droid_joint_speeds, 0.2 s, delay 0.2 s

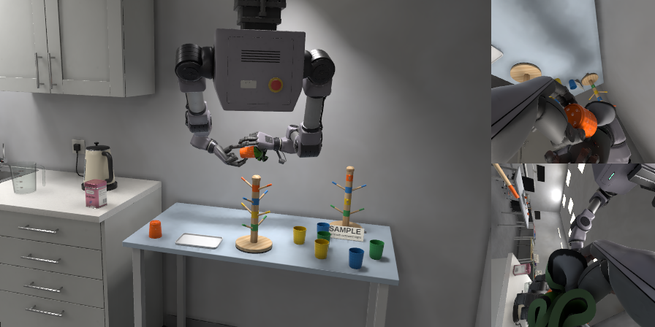R joints 21 3 75 99 -95 -132, 506 -23 1188, 38 87 -32, -65 50 57, 57, tips 15 11 124, 24 82 125, 5 82 125, -11 40 66, -27 38 60. L joints 43 -6 38 62 -100 87, 539 -23 1155, -21 -94 27, 23 22 95, 43, tips 14 -17 124, 23 -75 126, 5 -75 125, -12 -43 56, -28 -40 51. Torso joints 746. Base. Camera -1498 201 1568, 97 -11 -22, -11 -99 3

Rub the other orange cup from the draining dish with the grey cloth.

[0.01, -0.01, -0.11, -0.02, -0.01, -0.10, 0.58, 0.000, 0.000, 0.000, 0.000, 0.000, 0.000, 0.000, 0.000, 0.000, 0.000, 0.000, 0.000, 0.000, 0.000, 0.000, 0.01, 0.00, -0.02, 0.00, 0.00, -0.01, 0.71, 0.000, 0.000, 0.000, 0.000, 0.000, 0.000, 0.000, 0.000, 0.000, 0.000, 0.000, 0.000, 0.000, 0.000, 0.000, 0.000, 0.000, 0.000, 0.00]
